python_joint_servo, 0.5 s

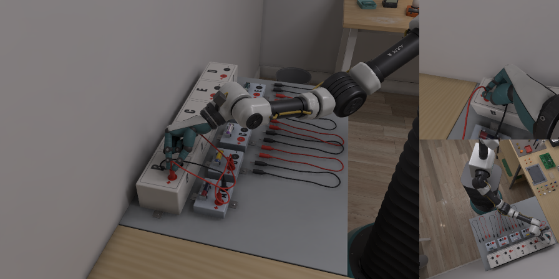R joints 50 20 54 10 -42 60, 745 -438 941, 64 35 -69, 55 -83 10, 0, tips 18 38 125, 16 52 126, 7 45 63, -10 43 56, -22 42 51. Torso joints 314. Base. Camera 1112 161 1576, -49 -60 -63, -77 64 -2
arm.servo_j([0.878, 0.349, 0.948, 0.174, -0.732, 1.042])
arm.gripper.move(0.000)
arm.move_thumb(0.018, 0.038, 0.125)
arm.move_index(0.016, 0.052, 0.126)
arm.move_middle(0.007, 0.045, 0.063)
arm.move_ring(-0.010, 0.043, 0.056)
arm.move_little(-0.022, 0.042, 0.051)
torso.move(0.314)
base.move(0.000, 0.000, 0.000)

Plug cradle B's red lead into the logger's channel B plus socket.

arm.servo_j([0.868, 0.360, 0.993, 0.183, -0.783, 1.042])
arm.gripper.move(0.004)
arm.move_thumb(0.015, 0.029, 0.124)
arm.move_index(0.015, 0.064, 0.125)
arm.move_middle(0.007, 0.044, 0.073)
arm.move_ring(-0.010, 0.040, 0.063)
arm.move_little(-0.021, 0.040, 0.056)
